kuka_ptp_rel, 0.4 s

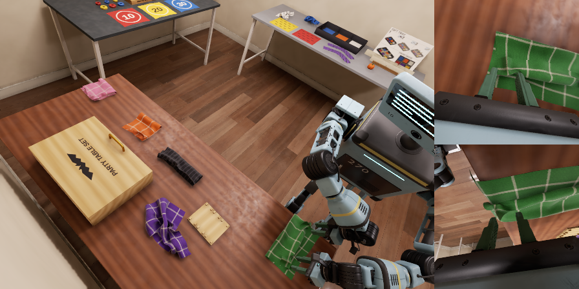R joints 121 -3 -115 92 96 -97 3, 411 -36 63, 0 -52 -85, 100 -1 0, 34. L joints 94 9 -69 62 84 -70 -46, 605 -38 63, 1 -52 -85, -100 0 0, 34. Torso joints 403. Base. Camera 1092 -286 1005, -57 -29 -76, -63 75 19

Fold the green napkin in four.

R: PTP_REL {A1 1.11, A2 8.05, A3 4.48, A4 4.17, A5 -1.95, A6 6.26, A7 -3.50}
L: PTP_REL {A1 6.01, A2 -5.72, A3 -3.69, A4 -6.48, A5 -3.21, A6 -7.26, A7 2.95}
